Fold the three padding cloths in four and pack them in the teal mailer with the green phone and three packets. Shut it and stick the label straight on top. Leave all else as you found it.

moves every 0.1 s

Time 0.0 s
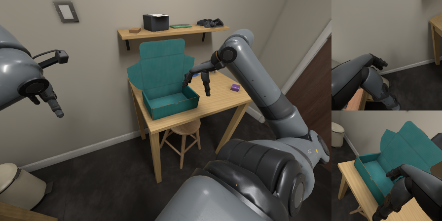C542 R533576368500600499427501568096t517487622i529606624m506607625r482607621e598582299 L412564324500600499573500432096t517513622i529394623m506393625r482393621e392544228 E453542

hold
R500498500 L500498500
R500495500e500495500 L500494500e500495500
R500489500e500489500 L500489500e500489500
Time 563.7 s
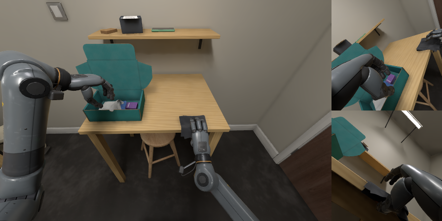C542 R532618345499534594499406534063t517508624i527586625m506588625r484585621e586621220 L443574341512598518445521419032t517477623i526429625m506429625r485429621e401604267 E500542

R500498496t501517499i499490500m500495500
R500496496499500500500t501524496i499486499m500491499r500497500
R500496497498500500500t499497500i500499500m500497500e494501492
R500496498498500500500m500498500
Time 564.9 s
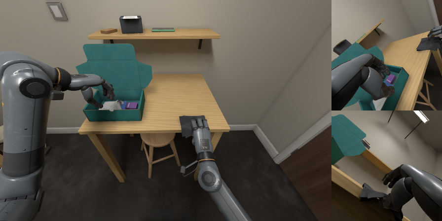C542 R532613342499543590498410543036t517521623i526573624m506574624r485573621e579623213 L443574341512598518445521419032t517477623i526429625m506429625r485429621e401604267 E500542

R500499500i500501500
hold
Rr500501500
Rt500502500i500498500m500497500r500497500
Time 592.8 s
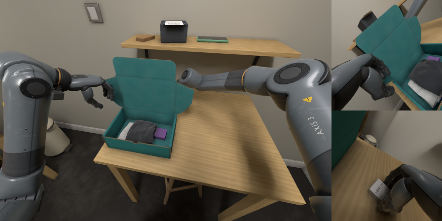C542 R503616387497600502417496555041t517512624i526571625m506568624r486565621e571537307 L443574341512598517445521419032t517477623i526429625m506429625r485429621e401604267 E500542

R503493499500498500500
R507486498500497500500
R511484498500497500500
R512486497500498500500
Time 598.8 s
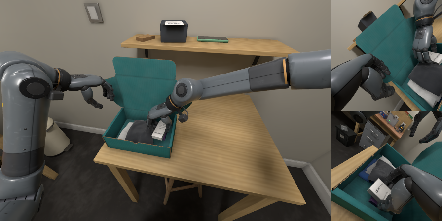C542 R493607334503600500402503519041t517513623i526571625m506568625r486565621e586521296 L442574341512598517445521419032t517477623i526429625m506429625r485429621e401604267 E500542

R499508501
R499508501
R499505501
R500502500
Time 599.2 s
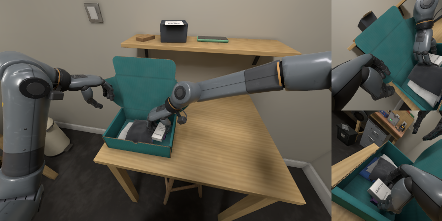C542 R492609335503600500402504518041t517513623i526571625m506568625r486565621e585522297 L442574341512598517445521419032t517477623i526429625m506429625r485429621e401604267 E500542

hold
hold
Ri499492499r500498499
Rt500511499i500495499m500498499r500501500 L501500500
Rt500505500i500503500m500506500r499508500
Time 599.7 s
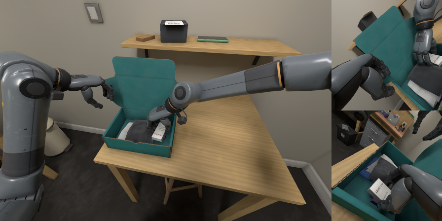C542 R492609335503600500402503518041t517512623i526571625m506568625r486565621e585522297 L443574341512598517445521419032t517477623i526429625m506429625r485429621e401604267 E500542

Rt500500501i501510500m500509500r499515500
Rt500499500i501510500m500509500r499513500
Rt501498500i501509500m500510500r499510500
Rt500498500i500503500m500506500
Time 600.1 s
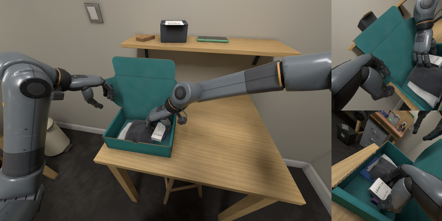C542 R493609335503600500402503518052t517512624i527582625m506579625r484580621e585522297 L443574341512598517445521419032t517477623i526429625m506429625r485429621e401604267 E500542

Rt500499500
hold
R499500500 L499499500
hold
L500500500
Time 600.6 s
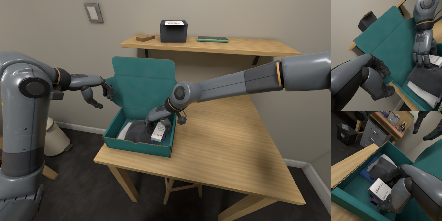C542 R492609335503600500402503518054t517511624i527582625m506582625r484582621e585522297 L442574341512598517445521419032t517477623i526429625m506429625r485429621e401604267 E500542

R499499500t500499500i500501500m500501500r500501500
R499494500
R500488500
R500485500
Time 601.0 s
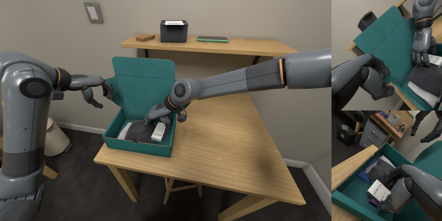C542 R492606335503600500402503518056t517511624i527583625m506583625r484583621e585521296 L443574341512598517445521419032t517477623i526429625m506429625r485429621e401604267 E500542

R500485499
R500484499
R501484500t500498500i500502500m500502500r500502500
R502481498500501500500t500497500i500503500m500504500r500503500
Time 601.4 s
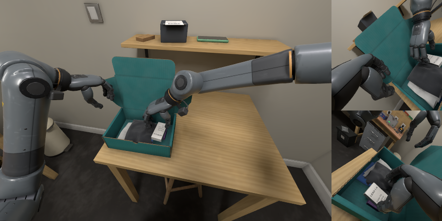C542 R492599334503600500402503518058t517510624i527584625m506584625r484584621e586518294 L443574341512598517445521419032t517477623i526429625m506429625r485429621e401604267 E500542

R504476495500503501500
R505474493500504502500m500502500
R505474492500504502500
R505473492500504501500
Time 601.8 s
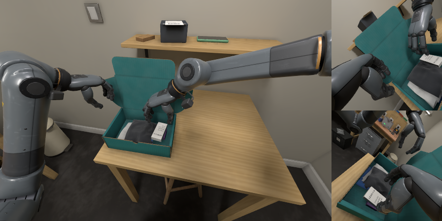C542 R494588332501600500403501524062t517508624i527586625m506586625r484586621e590513289 L443574341512598517445521419032t517477623i526429625m506429625r485429621e401604267 E500542

R505474493500503501500
R503483495500502501500
hold
R500499500
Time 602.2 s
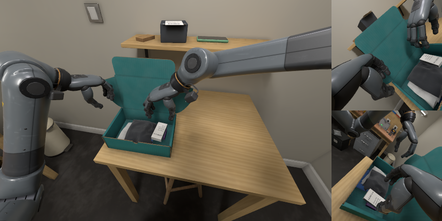C542 R495582330500600500404500527062t517508624i527586625m506586625r484586621e592509284 L443574341512598517445521419032t517477623i526429625m506429625r485429621e401604267 E500542

hold
hold
R500498500 L500498500
R500495500e499494500 L500494500e500495500
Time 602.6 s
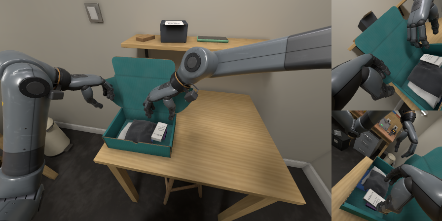C542 R495581330500600500404500526062t517508624i527586625m506586625r484586621e592509284 L443573341512598517445521419032t517477623i526429625m506429625r485429621e401604267 E500542

R500490500e499488500 L500490500e500490499
R500486500e500485500 L500486500e500485499
R501482500e500482500 L500482499e500482500
R501478500e500480499 L500477500e500479502
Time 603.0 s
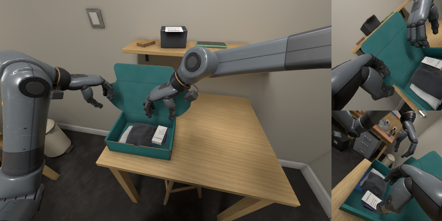C542 R495581330500600500404500526062t517508624i527586625m506586625r484586621e592510284 L443573341512598517445521419032t517477623i526429625m506429625r485429621e401605267 E500542

R500474500e501479499 L501474500e500477504
R500477500e500479500 L500477500e500478502
R500479500e500479500 L500479500e500479500
R500480499e500479500 L500480500e500479499
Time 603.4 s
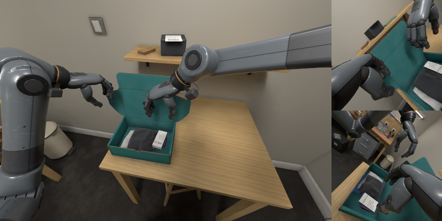C542 R495580330500600500404500526062t517508624i527586625m506586625r484586621e592510284 L443572341512598517445521419032t517477623i526429625m506429625r485429621e401604268 E500542

R500479500e500479500 L500479500e500479499
R500479500e500479500 L500479499e500479500
R500478500e500479500 L500478499e500479501
R500480500e500479500 L500479500e500480500
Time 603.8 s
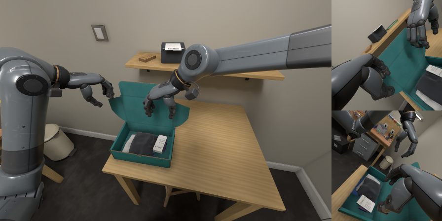C542 R495580330500600500404500526062t517508624i527586625m506586625r484586621e592510284 L443572341512598517445521419032t517477623i526429625m506429625r485429621e401604268 E500542

R500479500e500479500 L500479500e500479500
R500480499e500479500 L500480500e500480499
R500479500e500479500 L500479500e500479500
R500478500e500479500 L500479500e500479500
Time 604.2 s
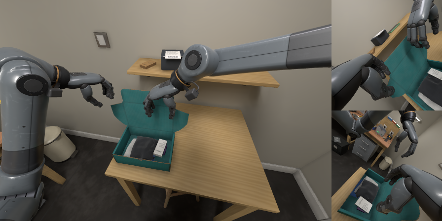C542 R495580330500600500404500526062t517508624i527586625m506586625r484586621e592510284 L443572341512598517445521419032t517477623i526429625m506429625r485429621e401604268 E500542

R500479500e500479500 L500480500e500479499
R500480500e500479500 L500480500e500479499
R500480500e500479500 L500479500e500479500
R500479500e500479500 L500478500e500479500
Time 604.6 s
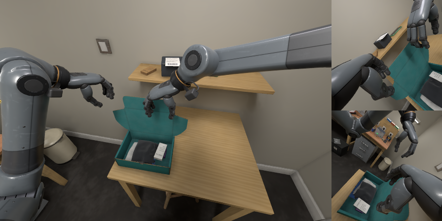C542 R495580330500600500404500526062t517508624i527586625m506586625r484586621e592510284 L443572341512598517445521419032t517477623i526429625m506429625r485429621e401604268 E500542

R500478500e500479500 L500478499e500478501
R500479499e500479500 L500479499e500479500
R500479499e500479500 L500479500e500479500
R500480500e500479500 L500480500e500480499
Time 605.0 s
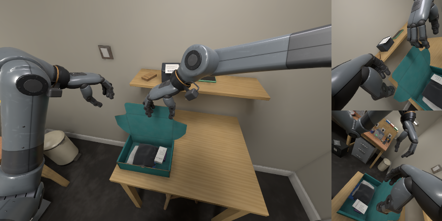C542 R495580330500600500404500526062t517508624i527586625m506586625r484586621e592510284 L443572341512598517445521419032t517477623i526429625m506429625r485429621e401604268 E500542

R500480500e500480500 L500480500e500480499
R500479500e500480500 L500479500e500480500
R500480500e500480500 L500480500e500480500
R500483500e500481501 L500483500e500482498
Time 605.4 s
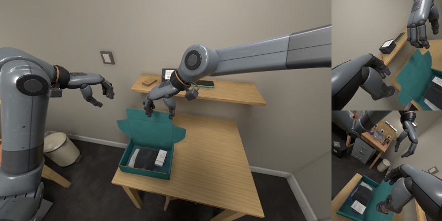C542 R495580330500600500404500526062t517508624i527586625m506586625r484586621e592509284 L443572341512598517445521419032t517477623i526429625m506429625r485429621e401603268 E500542

R500488500e500483502 L501488500e501485496
R500492500e500489501 L501493500e501491497
L500497500
hold
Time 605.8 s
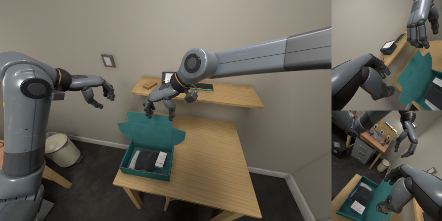C542 R495582330500600500404500526062t517508624i527586625m506586625r484586621e592509284 L443574341512598517445521419032t517477623i526429625m506429625r485429621e401604267 E500542

L500499500
hold
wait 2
R499498501500500501500
R495495505501501503500
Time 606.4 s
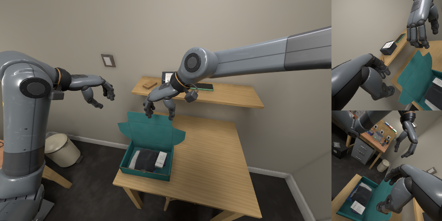C542 R495581330499600500404499526062t517508624i527586625m506586625r484586621e592509284 L443574341512598517445521419032t517477623i526429625m506429625r485429621e401604267 E500542

R491490510501502507500e499501502
R487485516502503510500e499501502
R484479524504505513500e498502503
R483474531505507515500e498504504
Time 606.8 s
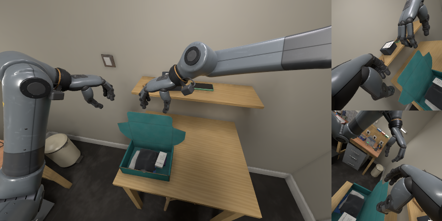C542 R489575337486599504406485531062t517508624i527586625m506586625r484586621e591510285 L443574341512598517445521419032t517477623i526429625m506429625r485429621e401604267 E500542

R485469539506510517500e499505505
R489466548507513518500e499506506
R497465557508517518500e498506506
R507466564509521517500e498507506
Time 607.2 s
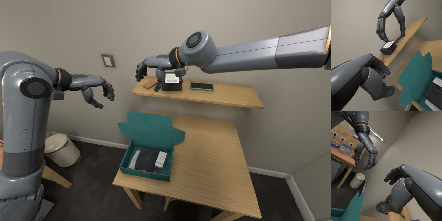C542 R484563355466593516418462543062t517508624i527586625m506586625r484586621e590512288 L443574341512598517445521419032t517477623i526429625m506429625r485429621e401604267 E500542

R518469569508525514500e499508507
R530476571506528511500e498509508
R543484570504530509500e499510507
R554496565501531505500e499511507
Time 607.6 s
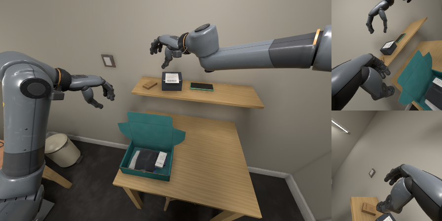C542 R496550390460582541452443567062t517508624i527586625m506586625r484586621e589515291 L443574341512598517445521419032t517477623i526429625m506429625r485429621e401604267 E500542

R561506557497532501500e499511507
R564517546492531498500e498510507
R564527533488528496500e498510507
R560533521485525496500e498509506
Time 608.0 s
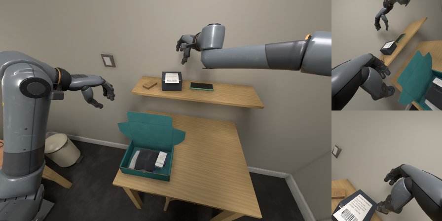C542 R523557410482587545486452587062t517508624i527586625m506586625r484586621e588519294 L443574341512598517445521419032t517477623i526429625m506429625r485429621e401604267 E500542

R554537510483522495500e498508505
R546538500482518495500e497508506
R537536493481514496500e498507504
R530533489482510497500
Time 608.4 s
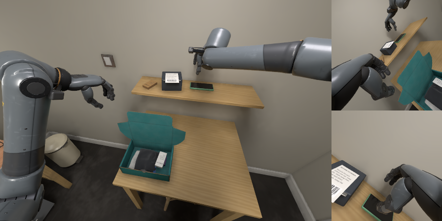C542 R544573411497597523509478597062t517508624i527586625m506586625r484586621e587523296 L443574341512598517445521419032t517477623i526429625m506429625r485429621e401604267 E500542

R522528487484507498500
R515522487486505499500
R510515490490503499500
R505508493494502499500
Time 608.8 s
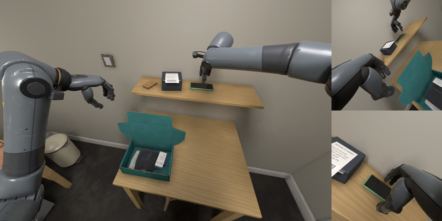C542 R552584405500600503516498599062t517508624i527586625m506586625r484586621e587525297 L443574341512598517445521419032t517477623i526429625m506429625r485429621e401604267 E500542

R502503497
hold
R500500500500500500500
hold
R501499500t500498500i500502500m500501500r500502500
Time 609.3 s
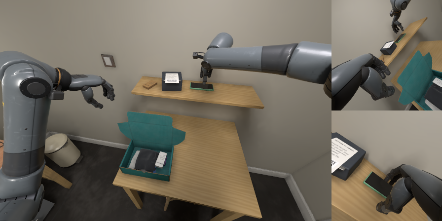C542 R552585404500600500517500599062t517508624i527586625m506586625r484586621e587525297 L443574341512598517445521419032t517477623i526429625m506429625r485429621e401604267 E500542

R502500502t500492500i501507500m500507500r499507500
R502502505t500487500i501512500m500512500r499512500
R502505508i501511500m500511500r499511500
R502507510
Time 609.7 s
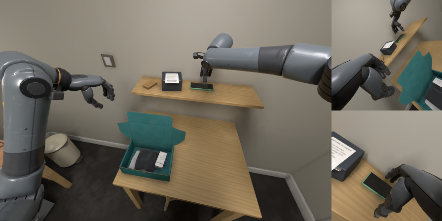C542 R553586407500600500517500599087t516495624i528598625m506598625r483598621e585526299 L443574341512598517445521419032t517477623i526429625m506429625r485429621e401604267 E500542

R502508512
R503509512500501500500
R502510512
R502511512
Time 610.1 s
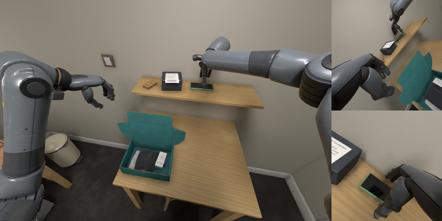C542 R554590412500600500518500598088t516494624i528599625m506599625r483599621e581531302 L443574341512598517445521419032t517477623i526429625m506429625r485429621e401604267 E500542

R502511511500500500500
R502512509
R502512508
R502512507
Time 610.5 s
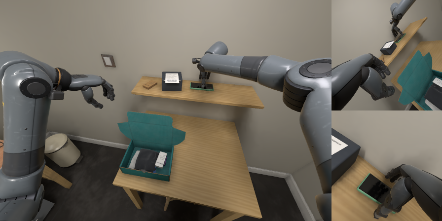C542 R555595416500600499518501598088t516494624i528599625m506599625r483599621e577536305 L443574341512598517445521419032t517477623i526429625m506429625r485429621e401604267 E500542

R501510506
R501509504
R501505502
R501501501
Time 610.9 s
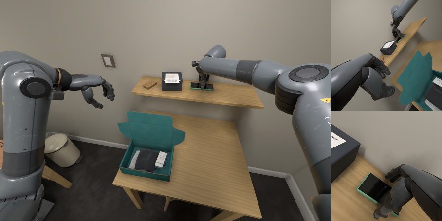C542 R556598418500600500518500598088t516494624i528599625m506599625r483599621e575539306 L443574341512598517445521419032t517477623i526429625m506429625r485429621e401604267 E500542

R500500500
hold
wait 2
R501502500
R501505501
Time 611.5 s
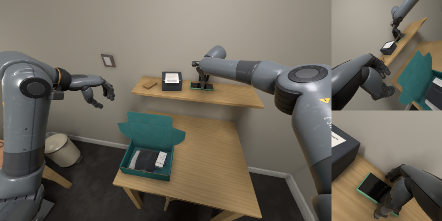C542 R556599418500600500518500598088t516494624i528599625m506599625r483599621e575539306 L443574341512598517445521419032t517477623i526429625m506429625r485429621e401604267 E500542

R500507501501500500500e498500501
R499507500
R499506500
R501506500
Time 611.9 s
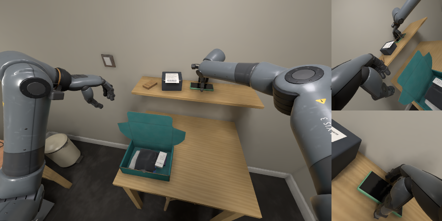C542 R556602418500600501518499598088t516494624i528599625m506599625r483599621e575540307 L443574341512598517445521419032t517477623i526429625m506429625r485429621e401604267 E500542

hold
R500501500
hold
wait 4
R500501500
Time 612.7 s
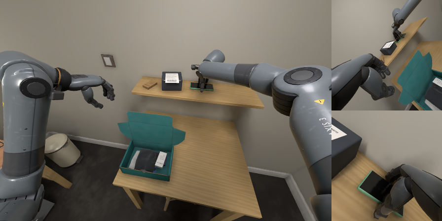C542 R556603418500600501518499598088t516494624i528599625m506599625r483599621e574540307 L443574341512598517445521419032t517477623i526429625m506429625r485429621e401604267 E500542

R500502500
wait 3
R500500500
R500501500
hold
hold
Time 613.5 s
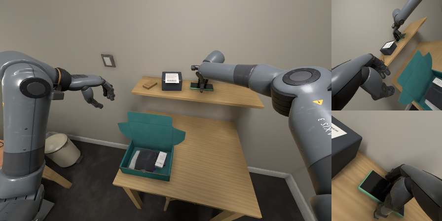C542 R556604418500600501518499598088t516494624i528599625m506599625r483599621e574541307 L443574341512598517445521419032t517477623i526429625m506429625r485429621e401604267 E500542

hold
hold
R500501500
hold
Rm500501500
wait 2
R500500501500500500500t500504500i500496500m500495500r500496500 L500500500
hold
Rt500504500r500496500
Rt500504500i500497500m500495500r500496500
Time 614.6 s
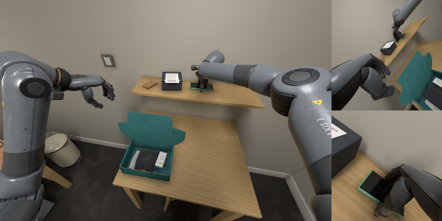C542 R556604419500600501518499598081t516498624i528595625m506595625r483595621e574541307 L443574341512598517445521419032t517477623i526429625m506429625r485429621e401604267 E500542

R501500499t500504500i500497500m500495500r500496500
R501500500t500504500i500497500m500495500r500496500
Rt500504500i500497500m500495500r500496500
Rt500504500i500497500m500495500r500496500
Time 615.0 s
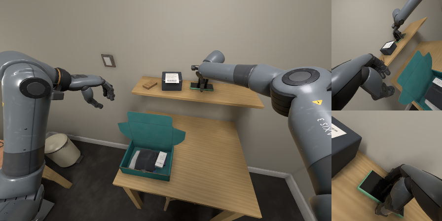C542 R556604419500600501518499598073t517501624i528592625m506590625r484591621e574541307 L443574341512598517445521419032t517477623i526429625m506429625r485429621e401604267 E500542

Rt500504500i500497500m500501500r500496500
Rt500505500i500497500m500502500r500496500
R500500500t501500500i500497500r500495500
Rt500499500i500497500r500501500
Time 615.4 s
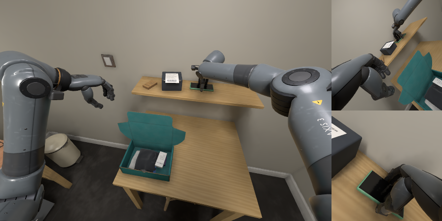C542 R556603419500600501518499598069t517504624i527588625m506590625r484587621e574541307 L443574341512598517445521419032t517477623i526429625m506429625r485429621e401604267 E500542

Ri500497500r500501500
Ri500497500
Rt500508501i500498500m500498500r500499500
Rt501516500i500495500m500496500
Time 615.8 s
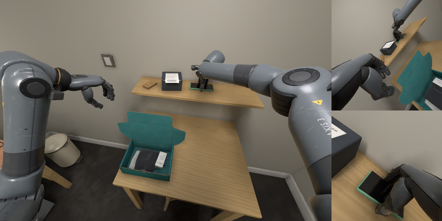C542 R556603419500600501518499598070t517502624i527587625m506590625r484588621e574541307 L443574341512598517445521419032t517477623i526429625m506429625r485429621e401604267 E500542

R500499500t501523499i499491500m500494500r500498500
R500498500t501521499i499490500r500497500
R500496499i499488499m500494499
R500494499i499487499
